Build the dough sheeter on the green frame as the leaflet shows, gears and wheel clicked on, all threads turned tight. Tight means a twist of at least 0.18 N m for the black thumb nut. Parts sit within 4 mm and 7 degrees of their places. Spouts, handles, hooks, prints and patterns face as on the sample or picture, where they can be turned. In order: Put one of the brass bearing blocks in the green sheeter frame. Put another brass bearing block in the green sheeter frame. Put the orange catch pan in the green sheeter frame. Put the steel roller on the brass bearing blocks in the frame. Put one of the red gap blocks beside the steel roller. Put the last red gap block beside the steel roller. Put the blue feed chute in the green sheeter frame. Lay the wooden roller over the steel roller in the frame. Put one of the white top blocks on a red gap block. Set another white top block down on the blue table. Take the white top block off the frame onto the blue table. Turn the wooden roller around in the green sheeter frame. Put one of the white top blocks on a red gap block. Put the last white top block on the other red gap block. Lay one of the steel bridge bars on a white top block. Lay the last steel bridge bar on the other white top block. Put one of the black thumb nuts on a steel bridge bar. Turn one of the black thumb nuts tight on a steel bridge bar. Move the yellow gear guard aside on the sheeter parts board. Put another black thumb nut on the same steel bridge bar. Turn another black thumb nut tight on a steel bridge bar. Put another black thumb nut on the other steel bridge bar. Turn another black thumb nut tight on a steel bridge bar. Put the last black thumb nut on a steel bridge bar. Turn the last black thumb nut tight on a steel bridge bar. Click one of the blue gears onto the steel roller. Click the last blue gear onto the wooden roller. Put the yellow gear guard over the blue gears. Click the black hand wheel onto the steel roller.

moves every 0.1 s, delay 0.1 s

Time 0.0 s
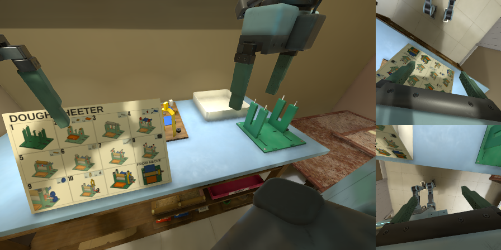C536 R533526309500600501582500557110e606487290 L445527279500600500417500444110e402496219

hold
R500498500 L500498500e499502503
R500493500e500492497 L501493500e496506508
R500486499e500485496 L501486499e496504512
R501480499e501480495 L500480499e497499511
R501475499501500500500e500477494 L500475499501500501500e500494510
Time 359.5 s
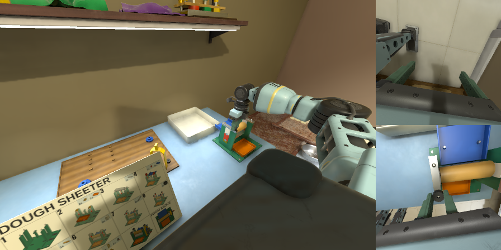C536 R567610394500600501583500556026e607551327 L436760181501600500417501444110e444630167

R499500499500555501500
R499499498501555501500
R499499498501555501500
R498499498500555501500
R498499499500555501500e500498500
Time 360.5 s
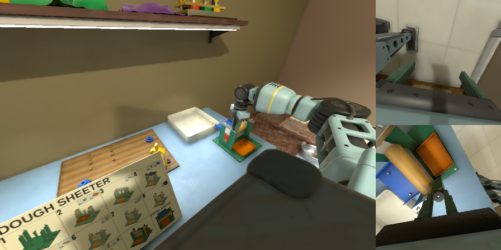C536 R568610394501600500497500400026e607551327 L436760181501600500417501444110e444629166

R498499499501535501500
hold
hold
hold
R500500500500500500500
hold
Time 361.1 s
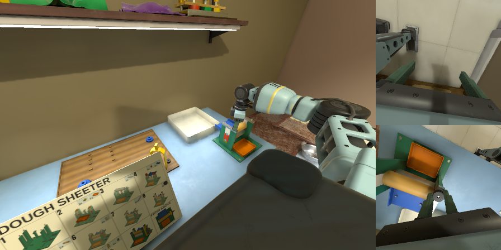C536 R568610394500600500467500406026e607551327 L436760181501600500417501444110e444629166

hold
hold
R500500500500500500500
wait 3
R499500500501476501510
R498499500501453501507
R498499499501446500500
R499500499500445499500
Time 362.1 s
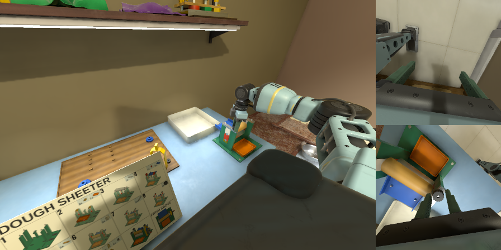C536 R568610394499600501500501400033e607552327 L436760181501600500417501444110e445629166

R500500500500445499500
R500500501500445500500
R501500500500445500500e500497501
R500500500500445500500
R500500500500445500500
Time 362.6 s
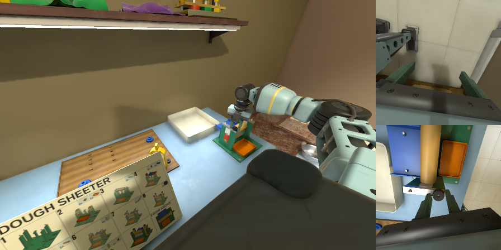C536 R568610394500600501586501450033e607551327 L436760181501600500417501444110e445629166

R500500500499445499500
R500500500500445499500
R499500500500445500500
R500500500500445499500
R500500500500445499500
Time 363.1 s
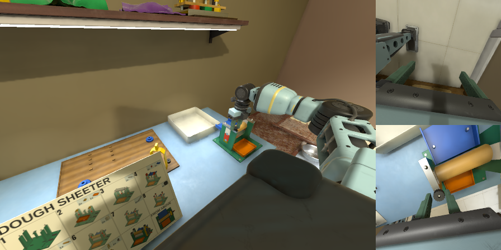C536 R568610393499600501587500549033e608552327 L436760180501600500417501444110e445629166

R500500500500445500500e500497500
R500500500500445500500
R500499500500445500500
R500501500500445499500
R500500500500445499500
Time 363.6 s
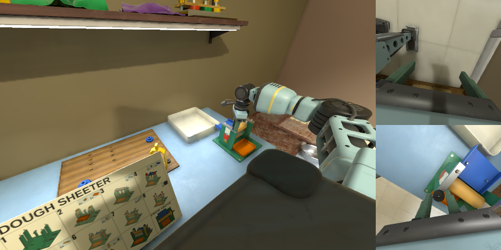C536 R567610394499600501491499600033e607552327 L436760181501600500417501444110e445630166

R500500500500445499500
R500500500500445500500
R500500500500445500500e500497500
R501500500500445500500
R500500500500452500486
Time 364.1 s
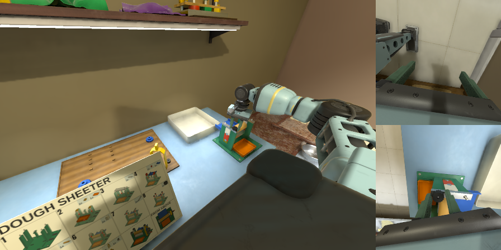C536 R567610394500600501414499552033e607552327 L436760181501600500417501444110e445630166

R500501500500491499500
R499500501500532500500
R499500501500552500500
R499500501500556500500
R499500500501556500490
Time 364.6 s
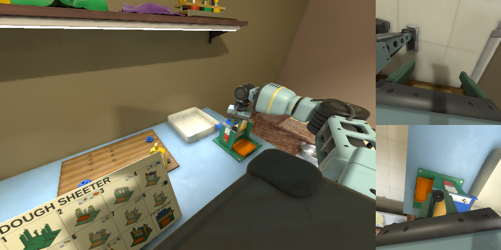C536 R568610394500600501417499556026e607552328 L436760181501600500417501444110e444630167

R500500500501555500500e501497500
R500500500501555501500
R500500500501555501500
R500500500501555501500
R500500499501555501500
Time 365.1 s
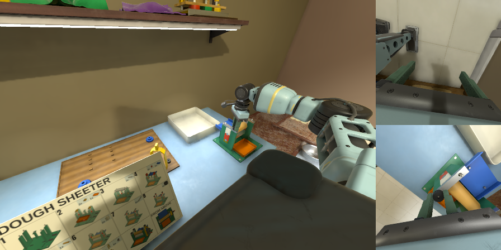C536 R568609394500600501507499600026e607551327 L437760180501600500417501444110e445629165

R500500499501555500500
R500500499500555500500
R500500498500555500500e500497500
R499500498500555500500
R499500498500555500500
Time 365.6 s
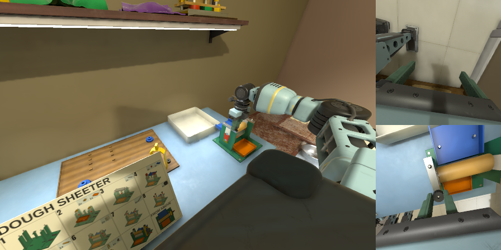C536 R568610394500600501590500545026e607551327 L436760180501600500417501444110e445629166

R499500498500555500500
R499500498500555501500
R498500498500555501500
R498500498501555501500
R498500498501555501500
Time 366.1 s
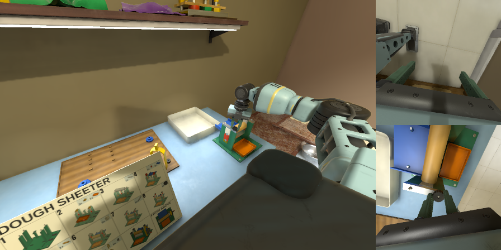C536 R568610394500600501583500445026e607552327 L436760181501600500417501444110e445629166

R498500498500555501500e501497499
R497500498500555501500
R497500499501556501500
R499500500501553501500
R501500499500533501500
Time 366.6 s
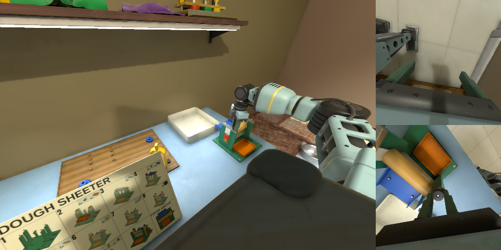C536 R567610394500600501495501400026e607551327 L436760181501600500417501444110e445629166

R500500499500494500500
R500500499
hold
hold
hold
R500500500500510500500
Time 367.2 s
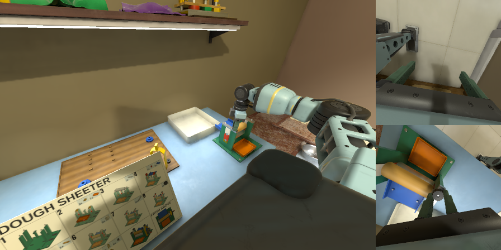C536 R567610394500600501481501402025e607552327 L436760181501600500417501444110e445629166

R500500500500522500500
R500500500500529500500
R500500499500528500500
R501500499500518500500
hold
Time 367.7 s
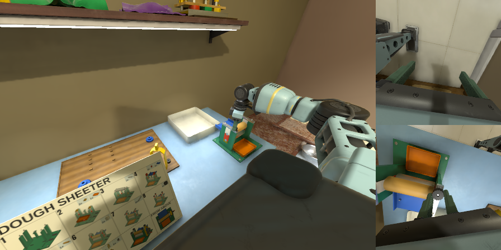C536 R567610394500600501449501414026e607552327 L436760181501600500417501444110e445629166

hold
R500500500500500500500
hold
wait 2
R500500499500481500510
R500500498499460500500
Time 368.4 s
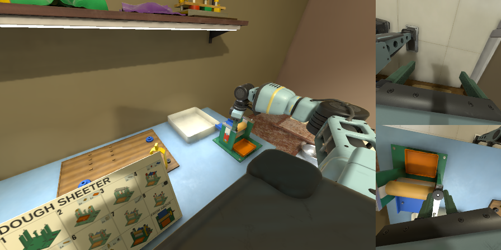C536 R567610394500600501445501417025e607552328 L436760181501600500417501444110e445629166

R500500499499451499500
R500500500500451499500
R500500500500451500500
R500500500499451500500
R500500500499451500500
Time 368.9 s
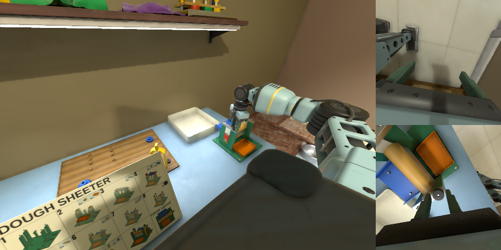C536 R567610394500600501535501406035e607553327 L436760181501600500417501444110e445629166

R500500500500451500500e501497499
R500500500500451500500
R500499500500451500500
R500501500500451499500
R500500500500451499500
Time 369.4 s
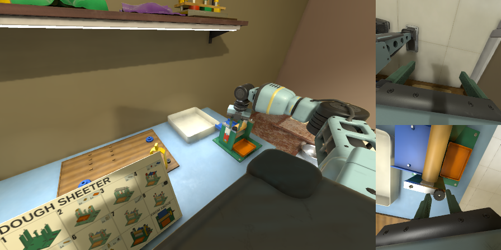C536 R567610394500600501593501463035e607552328 L436760181501600500417501444110e445630166

R500500500499451499500
R500500500499451500500
R500500500500451500500
R501499500500455500500
R500492500500472500500e501495499
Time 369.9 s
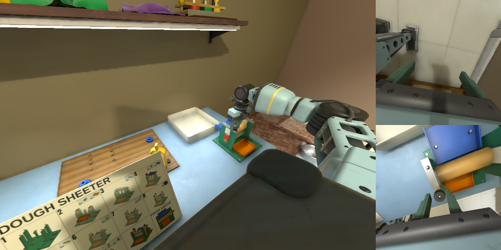C536 R567610394500600501585499552035e607553327 L436760181501600500417501444110e445630166

R499484499500490500500
R497477494
R495475488500499499500
R494481484500495499500
R494491483499490500500
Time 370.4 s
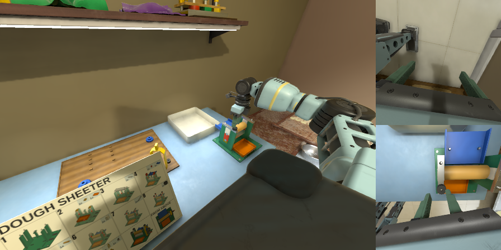C536 R566601391500600501569499573035e608550326 L436760181501600500417501444110e445630166

R495497485499485500500
R495500488500483500500
R495501489500482500500
R495501488499482500500
R495502488499482500500
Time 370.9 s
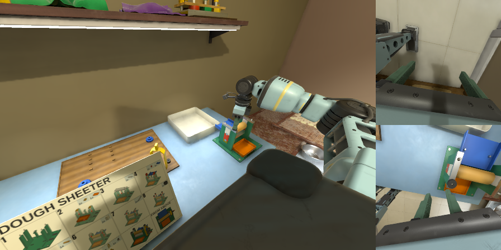C536 R563599384500600501547499588035e611550324 L436760181501600500417501444110e445630166

R495503489500482500500
R495503489500482500500
R496502489499482500503
R496503489499482500500
R495503489500482500500
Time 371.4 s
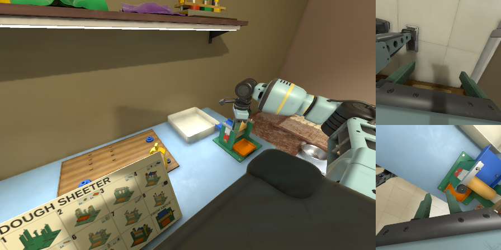C536 R560600377501600501510499599038e614550321 L436760181501600500417501444110e445630166

R495503488500482500500
R496504488499483500500
R496504489499483500500
R495505488500483501500
R493509482500487501500
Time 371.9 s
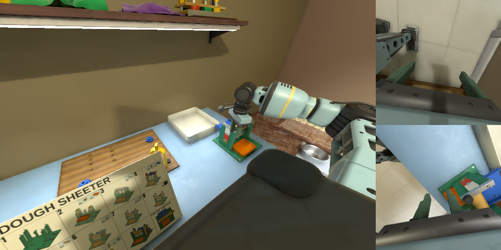C536 R558602371501600501480500598038e615550320 L436760181501600500417501444110e445630166

R491513477500492500500
R493514482
R496513490
R498508495
hold
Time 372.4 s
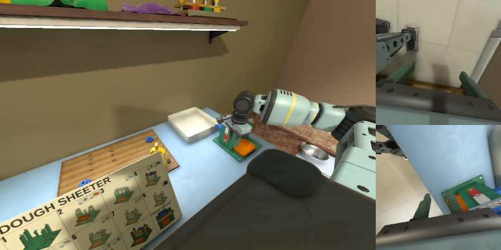C536 R554608362500600501467499594038e617551318 L436760181501600500417501444110e445630166

R500500500
hold
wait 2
B500500504
B502500514
B504500528
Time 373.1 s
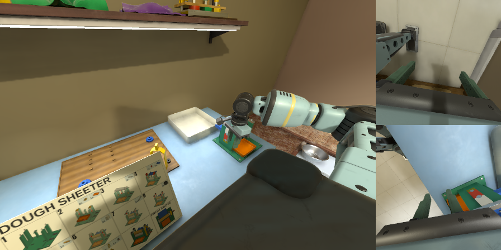C536 R554609362500600501467499594038e617551318 L436760181501600500417501444110e445630166

B506500542
B507500554
B508500563
B509500569
B509500572
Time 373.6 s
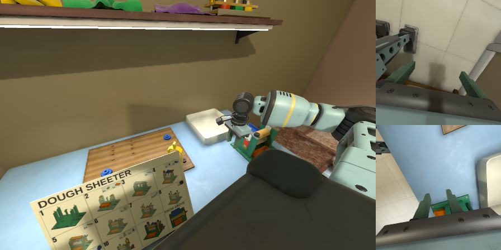C536 R554609362500600501467499594038e617551318 L436760181501600500417501444110e444630166

B509500571
B508501566
B507501559
B506500549
B505500537
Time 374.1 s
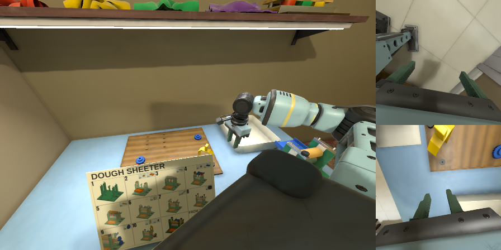C536 R554609362500600501467499594038e616551320 L436760181501600500417501444110e446630166

B503500522
B501500508
hold
hold
hold
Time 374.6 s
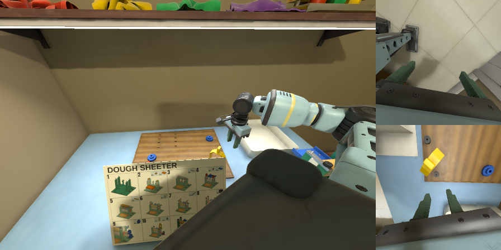C536 R554609362500600501467499594038e617551318 L436760181501600500417501444110e445630166

hold
hold
hold
R499498500500498500500
R497495500500496500500
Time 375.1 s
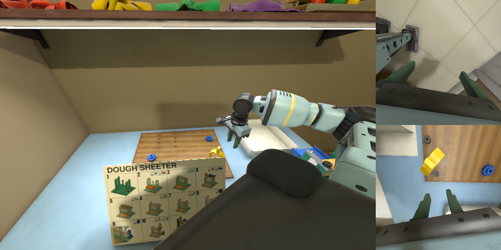C536 R554609362500600501466499594038e617551318 L436760181501600500417501444110e445630166

R493491500500492500500
R491487499500489500500
R491486499500488500500
R492488500500489500500
R494491500499492500500
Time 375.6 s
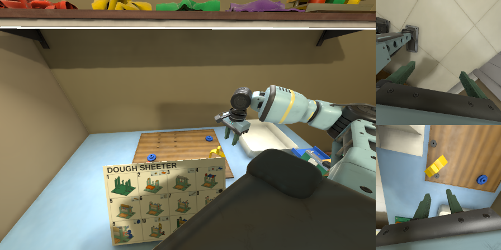C536 R550603362500600501450499587038e615551320 L436760181501600500417501444110e445630166

R496494500499495500500
hold
hold
hold
R500500500 B499499502
B494495509
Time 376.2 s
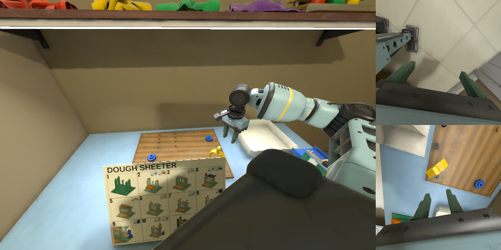C536 R549601362500600500445500584038e614551321 L436760181501600500417501444110e445630166

B488490519
B482485529
B476480537
B471475546
B467471554
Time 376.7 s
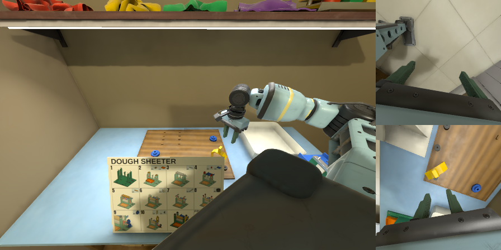C536 R549601362500600500445500584038e614551320 L437760181501600500417501444110e442630168

B464468560
B461465564
B458462568
B457461571
B457461571
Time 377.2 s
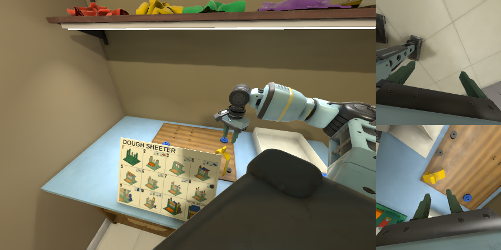C536 R549601362500600500445500584038e614551319 L436760181501600500417501444110e440630169

B457461571
B458462569
B460464566
B463466561
B467470555
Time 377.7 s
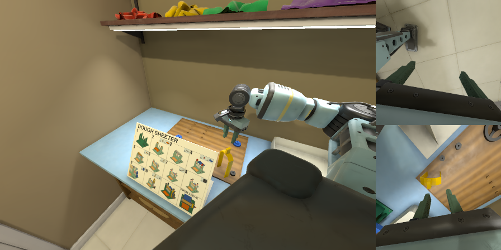C536 R549601362500600500445500584038e613551320 L436760181501600500417501444110e440630169

B471474548
B475478541
B480483532
B486489523
B492494513
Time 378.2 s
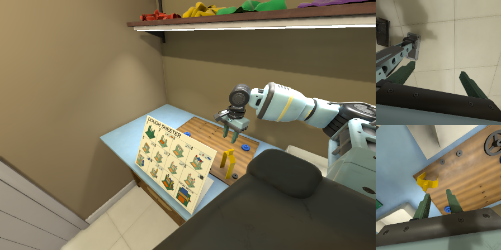C536 R549601362500600500445500584038e613551321 L436760181500600500417501444110e443630167

hold
hold
hold
hold
hold
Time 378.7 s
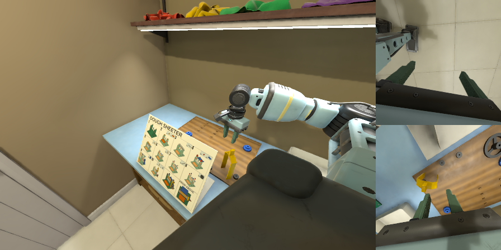C536 R549601362500600500445500584038e614551321 L436760181501600500417501444110e445630166

R501499498500502500500
R501498495500506500500
R501496491500510500500
R502495488500513500487
R503495486500516500500
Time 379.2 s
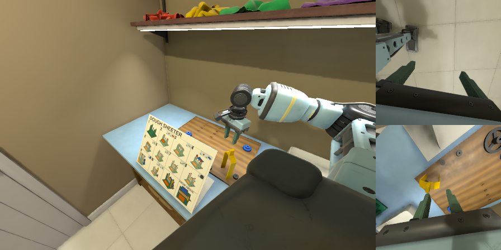C536 R549600359500600500455500589037e615550320 L436760181501600500417501444110e445630166

R503497485500516500500
R503501487500515500500
R502504490500512500500
R501505494500509500500
R501505498499505500500
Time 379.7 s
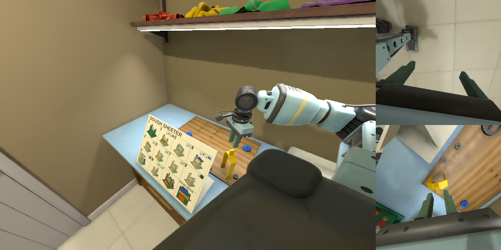C536 R551600352500600501480499598025e618550316 L436760181501600500417501444110e445630166

R500504500499502500500
R500504500500501500500
hold
R500501500
hold
